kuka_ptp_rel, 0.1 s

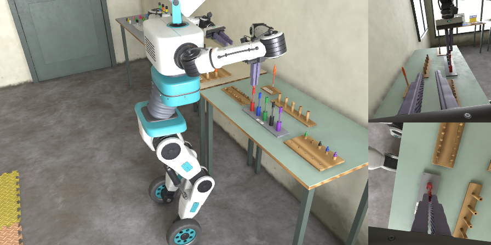R joints 110 36 -105 112 104 -81 154, 405 -126 167, 0 0 -100, 99 16 0, 6. L joints 68 83 -79 97 -14 63 -95, 448 250 243, 20 -95 -24, -98 -21 0, 26. Torso joints 334. Base. Camera -386 -1405 890, 26 80 -54, 94 -34 -4

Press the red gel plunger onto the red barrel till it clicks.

R: PTP_REL {A1 -0.38, A2 -0.01, A3 -0.23, A4 0.05, A5 -0.45, A6 0.33, A7 0.07}
R: GRIP(0.0)
